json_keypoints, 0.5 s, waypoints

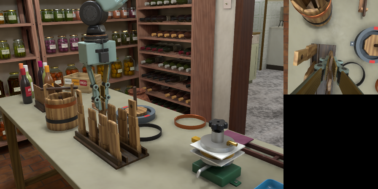R 917 426 913, 0 0 -100, -32 -95 0, 11. Base. Camera 173 1146 1243, 58 -77 -28, -80 -59 -4
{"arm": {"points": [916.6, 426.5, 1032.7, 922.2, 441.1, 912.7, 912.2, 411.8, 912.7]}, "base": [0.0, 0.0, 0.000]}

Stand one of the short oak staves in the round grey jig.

{"arm": {"points": [920.3, 417.6, 1094.0, 923.8, 426.8, 974.0, 917.3, 407.3, 974.1]}, "base": [0.3, -0.1, 0.000]}
